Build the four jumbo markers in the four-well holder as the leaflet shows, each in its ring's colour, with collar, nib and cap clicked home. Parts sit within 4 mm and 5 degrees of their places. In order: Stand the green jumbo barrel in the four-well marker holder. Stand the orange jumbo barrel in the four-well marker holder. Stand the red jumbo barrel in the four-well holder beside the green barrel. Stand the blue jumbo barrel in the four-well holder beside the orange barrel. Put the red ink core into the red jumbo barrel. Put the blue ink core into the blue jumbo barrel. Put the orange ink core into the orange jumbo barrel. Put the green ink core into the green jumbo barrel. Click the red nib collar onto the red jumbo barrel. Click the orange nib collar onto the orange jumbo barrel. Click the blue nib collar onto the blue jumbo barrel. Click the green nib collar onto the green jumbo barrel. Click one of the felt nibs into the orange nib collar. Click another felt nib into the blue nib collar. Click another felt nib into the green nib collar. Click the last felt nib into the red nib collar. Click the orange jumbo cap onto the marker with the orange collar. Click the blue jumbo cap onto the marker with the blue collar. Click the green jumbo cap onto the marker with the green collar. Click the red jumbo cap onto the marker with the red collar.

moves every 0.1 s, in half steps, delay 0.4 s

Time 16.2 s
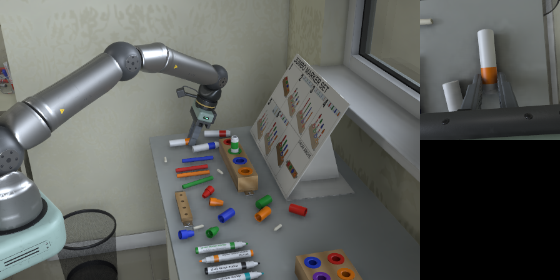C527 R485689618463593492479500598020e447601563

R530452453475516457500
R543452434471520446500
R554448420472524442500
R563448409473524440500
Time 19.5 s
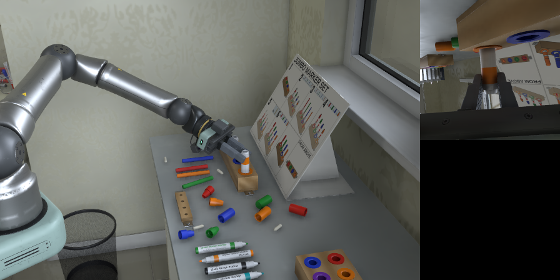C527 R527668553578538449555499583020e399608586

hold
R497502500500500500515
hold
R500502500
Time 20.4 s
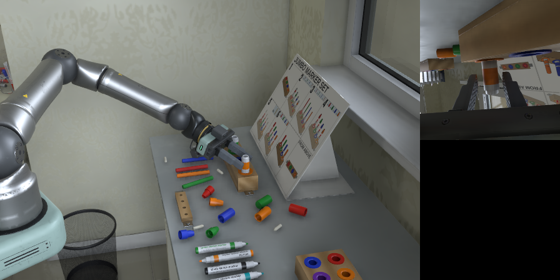C527 R527671553578537449555499583035e399612587

hold
hold
hold
R493490505496498505500
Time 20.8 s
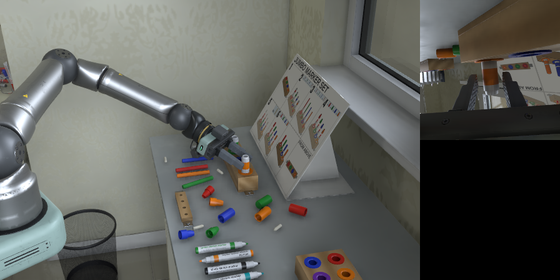C527 R527671553578538449555499583035e400612587

R485482509491494511500
R480478515483486525500
R479478519473476537500
R480478522467470545500
R482482526466466549500
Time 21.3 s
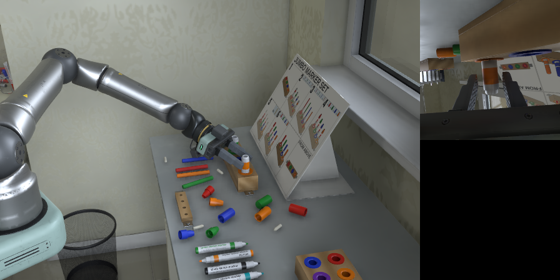C527 R527670553577538449555501584035e399610587

R483484530464460551500
R482486535466458549500
R482488539467456548500
R482490542468454546500
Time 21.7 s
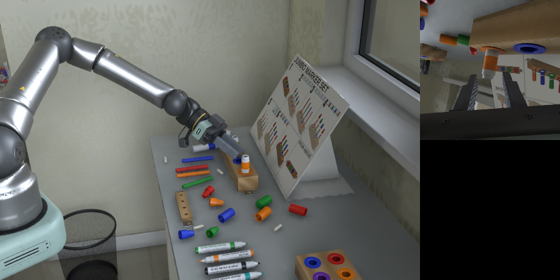C527 R522666558574548454536529589035e400592581

R484492546471450543500
R486494550472448542500
R486496556473446540500
R487498558475444541500
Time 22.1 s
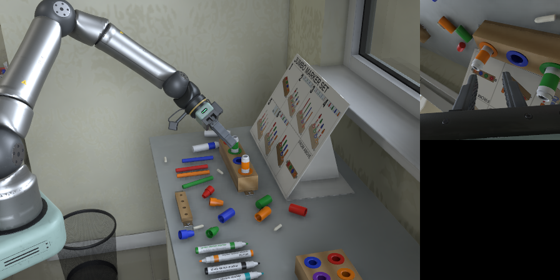C527 R518663565566564461491558581035e409572568

R488502560477442538500
R490504561480440535500
R490508564481438533500
R493510563484436533500
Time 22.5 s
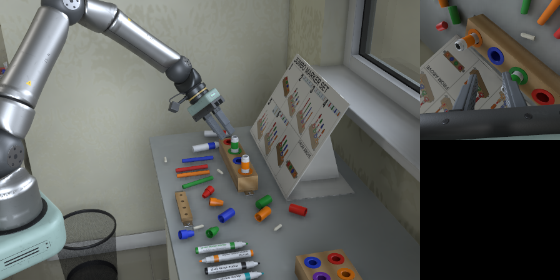C527 R515661577557577470443563554035e418563556

R493512563485434532500
R496516563487434528500
R497518562490434528500
R499520558492432527500
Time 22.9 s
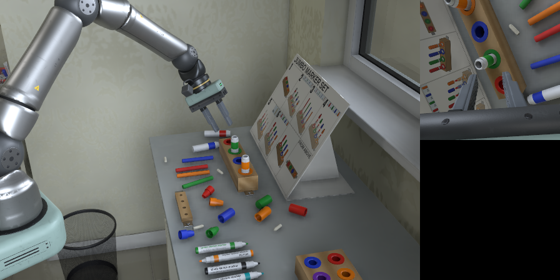C527 R512662590545587480413548510035e428563550

R501522557495430522500
R502524555498430522500
R503526551501430518500
R504528549503428518500
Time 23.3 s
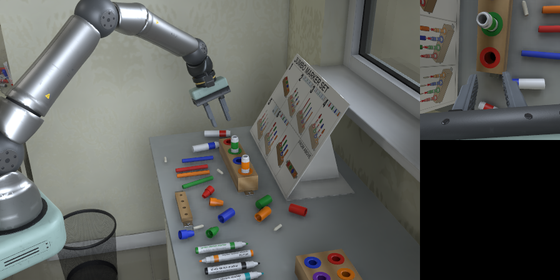C527 R511664603533594489410528466035e440570548

R504528547506428515500
R506532543507432513500
R507536542507442511500
R508540537508456506500
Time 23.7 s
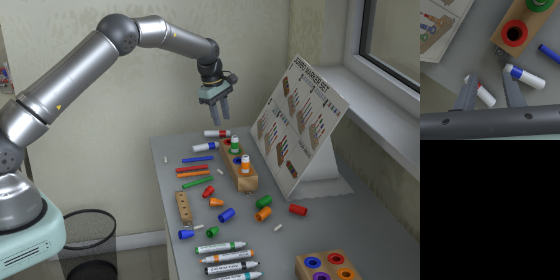C527 R511670617517599501442511419035e451581548

R507530523506476502500
R505516509
hold
hold
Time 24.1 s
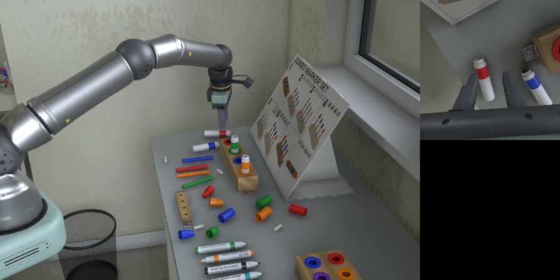C527 R513677627503599511487511401035e459597550

hold
R500510503
R499522504
R498526506
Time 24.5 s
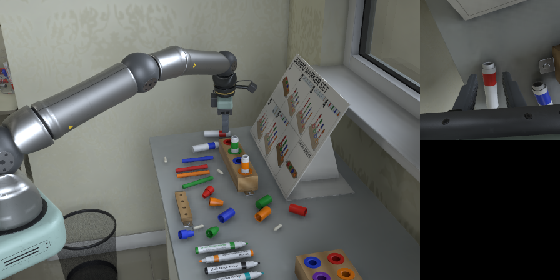C527 R514681630500599514498514401035e460604552

R499522504500498500500
R500518503
R500516503
R500510503
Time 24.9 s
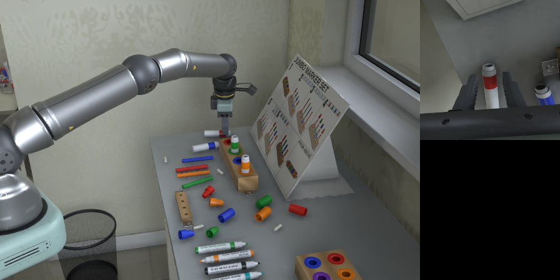C527 R514685630501599514498514401035e460606552

hold
hold
R501500498500500500465
hold
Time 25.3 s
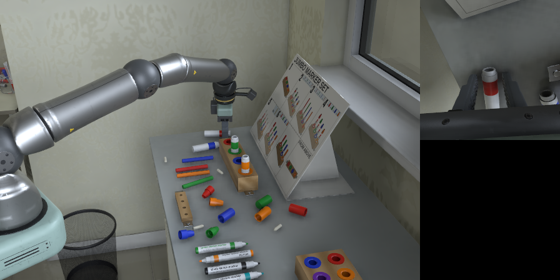C527 R514688631500599514499514401035e460609553

R500500500
hold
hold
hold
R501490498501500498500
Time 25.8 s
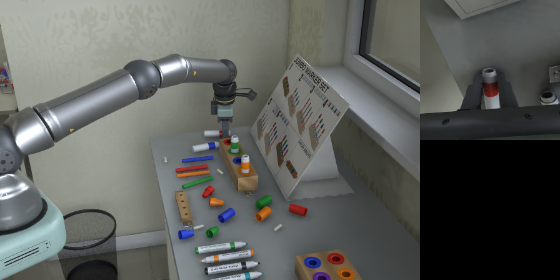C527 R514689631500599514499514401021e460610553

R501478496504498495500
R502466491511492486500
R503460487521486473500
R506454477526482462500
R505454468526478454500
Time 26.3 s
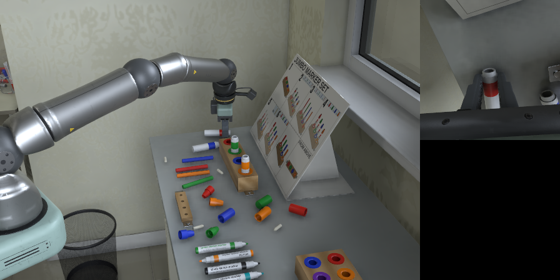C527 R514688631501599514499514401021e460609553

R503456464526478452500
R503458461525480453500
R502464463521482458500
R500470464516486461500
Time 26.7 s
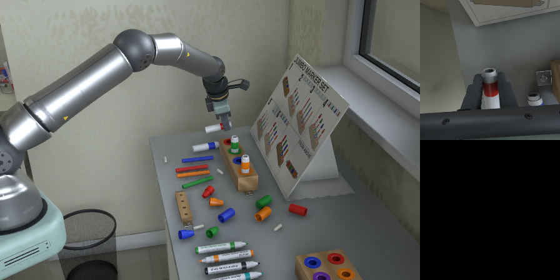C527 R515678627522593531515528405021e459587542

R502470466514490463500e394470574
R506464467514490460500e411488567
R510464459515492453500e428504561
R509464453518492443500e447520560
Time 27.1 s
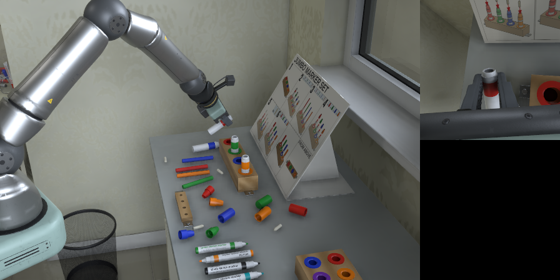C527 R516669618545574550540534415021e446567538

R510468452518494435500e470542560
R511476455517496431500e490564564
R507486462513500436500e505574558
R504498470510502449500
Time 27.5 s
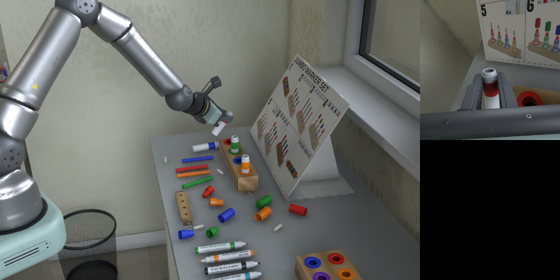C527 R516663611558554560555529421021e427563552

R503508480508502468500
R502514491504502485500
R501512498
hold
